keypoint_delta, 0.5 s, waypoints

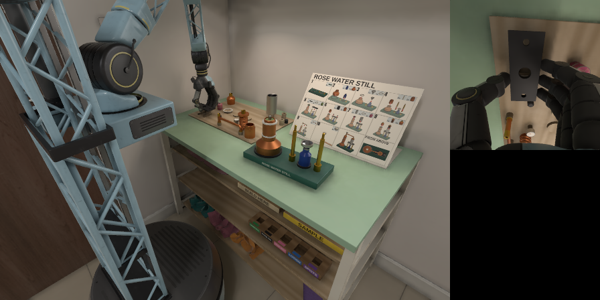R -135 469 1279, 2 100 1, 74 -2 67, 48, tips 0 -37 176, 30 33 178, 0 34 178, -30 34 178. Base. Camera 1285, -3 52 86, 100 5 0

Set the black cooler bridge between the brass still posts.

R603424356509500510486501491t500510498i500495499m500495499r500495499
